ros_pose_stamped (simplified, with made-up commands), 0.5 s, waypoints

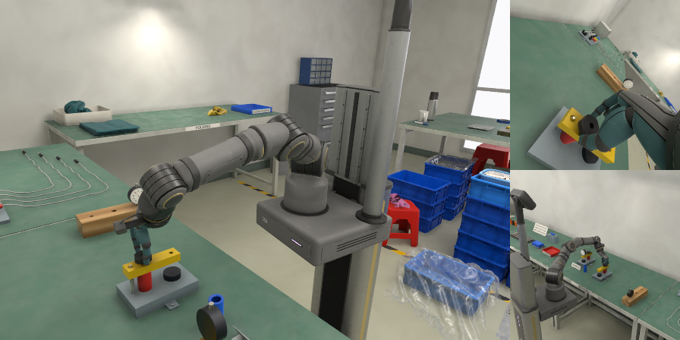R 583 91 909, 1 0 -100, 5 -100 0, 20, tips 12 16 104, 14 60 106, 6 37 53. Base. Camera 744 762 1324, -52 -79 -32, -84 54 3
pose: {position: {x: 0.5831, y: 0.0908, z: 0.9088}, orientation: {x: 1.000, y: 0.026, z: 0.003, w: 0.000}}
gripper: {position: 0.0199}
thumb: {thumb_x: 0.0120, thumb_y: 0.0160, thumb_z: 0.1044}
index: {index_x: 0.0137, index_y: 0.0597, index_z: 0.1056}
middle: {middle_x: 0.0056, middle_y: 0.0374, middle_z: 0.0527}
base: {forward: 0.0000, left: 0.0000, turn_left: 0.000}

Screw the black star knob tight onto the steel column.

pose: {position: {x: 0.5818, y: 0.0922, z: 0.9088}, orientation: {x: 1.000, y: -0.017, z: 0.000, w: -0.002}}
gripper: {position: 0.0048}
thumb: {thumb_x: 0.0150, thumb_y: 0.0320, thumb_z: 0.1004}
index: {index_x: 0.0151, index_y: 0.0431, index_z: 0.1012}
middle: {middle_x: 0.0056, middle_y: 0.0374, middle_z: 0.0525}
